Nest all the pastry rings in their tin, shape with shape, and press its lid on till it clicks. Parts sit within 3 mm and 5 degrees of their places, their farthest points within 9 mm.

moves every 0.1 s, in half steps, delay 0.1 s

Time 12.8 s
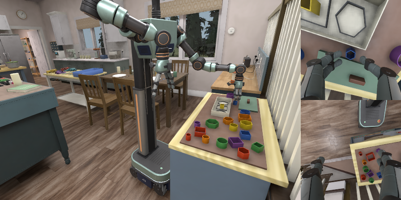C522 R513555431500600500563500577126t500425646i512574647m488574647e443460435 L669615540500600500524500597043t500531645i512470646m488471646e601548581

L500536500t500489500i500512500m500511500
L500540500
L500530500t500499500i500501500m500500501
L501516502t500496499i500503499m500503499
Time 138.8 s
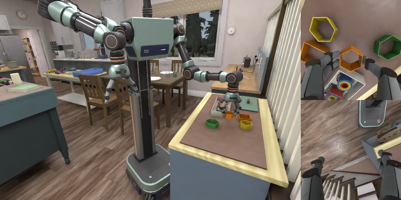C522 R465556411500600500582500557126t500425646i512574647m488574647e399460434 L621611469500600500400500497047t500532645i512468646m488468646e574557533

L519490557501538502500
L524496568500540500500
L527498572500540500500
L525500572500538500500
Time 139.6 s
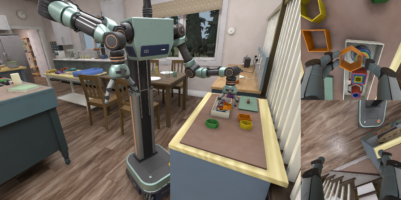C522 R465555411500600500582500557126t500425646i512574647m488574647e399460434 L630609495500600500413500550047t500532645i512468646m488468646e582558558

L525498572500540500500
L525500572500538500500
L523500573500538500500
L525498572500538500500
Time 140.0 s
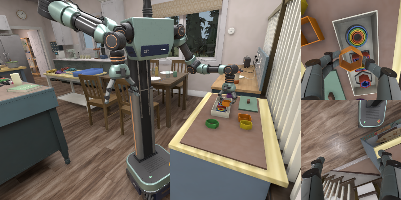C522 R466555411500600500582500557126t500425646i512574647m488574647e399460434 L635609511500600500433500574047t500532645i512468646m488468646e590551577

L525498572500538500500
L525498572500538500500
L522498571500540500500
L524498570500540500500
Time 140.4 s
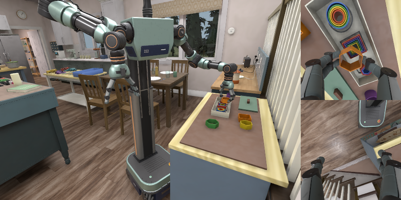C522 R466555411500600500582500557126t500425646i512574647m488574647e399460434 L640609524500600500453500588047t500532645i512468646m488468646e595543588

L525498572500538500500
L522500571500538500500
L520506563500538500500
L517510551500536500500
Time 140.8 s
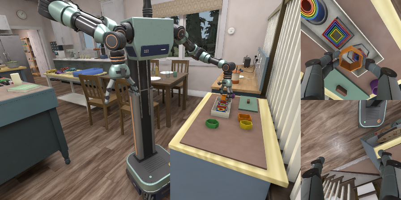C522 R466555411500600500582500557126t500425646i512574647m488574647e399460434 L645610540500600500483500599047t500532645i512468646m488468646e602526602

L511512536500530500500
L505510519500520500500
L500508508500510500500
L499506502
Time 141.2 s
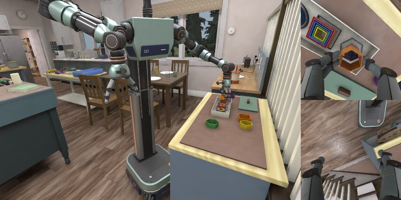C522 R466555411500600500582500557126t500425646i512574647m488574647e399460434 L647613545500600500499500600047t500532645i512468646m488468646e602524603

hold
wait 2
L499498502
L497502503500502500500
L495506503
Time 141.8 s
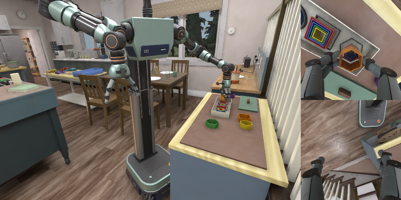C522 R466555411500600500582500557126t500425646i512574647m488574647e399460434 L647613545500600500499500600047t500532645i512468646m488468646e602524603

L494508502
L498510501
L498510501
L499510502
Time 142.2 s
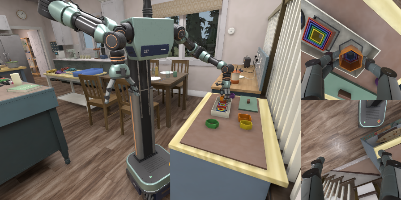C522 R466555411500600500582500557126t500425646i512574647m488574647e399460434 L647615545500600500500500600047t500532645i512468646m488468646e601526603

L499510502
L498510501
L500510500
L500510500
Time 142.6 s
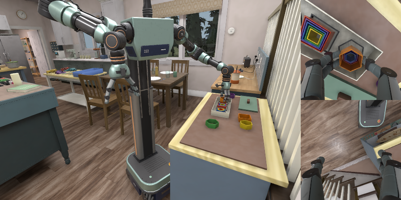C522 R466555411500600500582500557126t500425646i512574647m488574647e399460434 L647617545500600500500500600047t500532645i512468646m488468646e599529602

L500510500
L498510501
L499510502
L499510502
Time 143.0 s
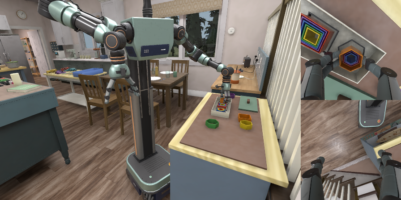C522 R466555411500600500582500557126t500425646i512574647m488574647e399460434 L647620544500600500500500600047t500532645i512468646m488468646e598532600

L499510502
L498508501
hold
hold
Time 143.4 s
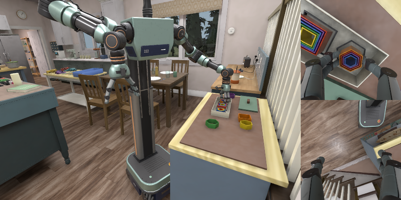C522 R466555411500600500582500557126t500425646i512574647m488574647e399460434 L647622545500600500500500600047t500532645i512468646m488468646e597534599

L501500502t500490498i500507499m500508499
L501502502t500496500i500503500m500503500
Lt500501500i500499500m500499500
L499500502t500502500i500498500m500498500
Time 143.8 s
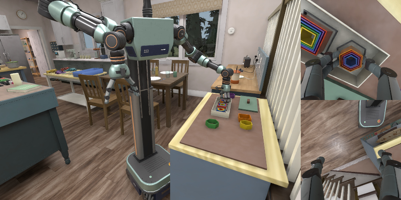C522 R465555411500600500582500557126t500425646i512574647m488574647e399460434 L647622544500600500500500600048t500533645i512468647m488468646e597534599

Lt500503500i500497500m500497500
L501492502500498500500t500504500i500496500m500496500
L503462505500492500500t500510500i500490500m500490500
L507434513500484500500t500515500i500486500m500486500
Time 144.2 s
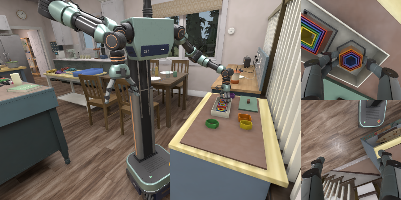C522 R466555411500600500582500557126t500425646i512574647m488574647e399460434 L647622545500600500499500600056t500537646i512464647m488464646e597534599

L522440527500478500500i500488500m500488500
L539466546500474500500
L558488565500470500500
L570496579500470500500
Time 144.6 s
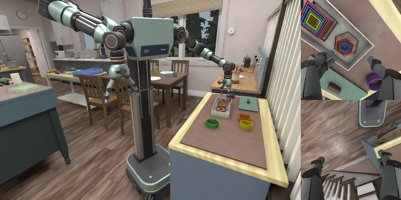C522 R465555411500600500582500557126t500425646i512574647m488574647e399460434 L653612551500600500482500598082t500550646i512451647m488452647e604520604

L573498584500472500500
L576498588500470500500
L573498582499470498500
L571500583499470498500
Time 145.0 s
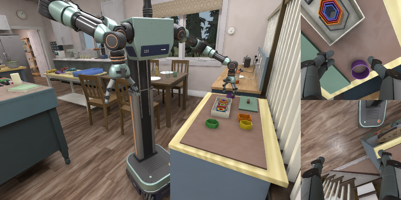C522 R466555411500600500582500557126t500425646i512574647m488574647e399460434 L670612571499600500459500591083t500551646i512451647m488451646e608516602

L562508571501472498500
L542520551502476499500
L522518527502484499500
L507510511
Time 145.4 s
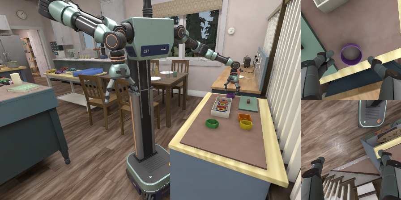C522 R466555411500600500582500557126t500425646i512574647m488574647e399460434 L680615581500600500445500584083t500551646i512451647m488451646e609522596

hold
hold
hold
hold
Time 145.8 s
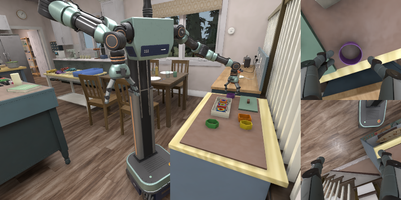C522 R466555411500600500582500557126t500425646i512574647m488574647e399460434 L680615582500600500444500583083t500551646i512451647m488451646e609524594

L500518500t500494500i500504500m500504500
L500536500t500488500i500512500m500512500
L498540499t500496500i500502500m500503500
L498528501500500500500i500502500m500502500
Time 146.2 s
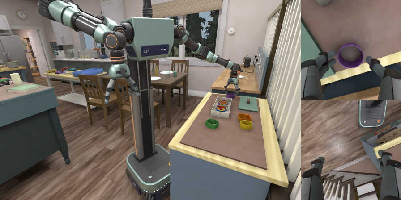C522 R466555411500600500582500557126t500425646i512574647m488574647e399460434 L680620582500600500444500583069t500543646i512457647m488457647e609527590

L498516501t500497500i500505500m500505500
Lt500494500i500505500m500505500
Lt500496500i500505500m500505500
L499494502t500499500i500501500m500501500
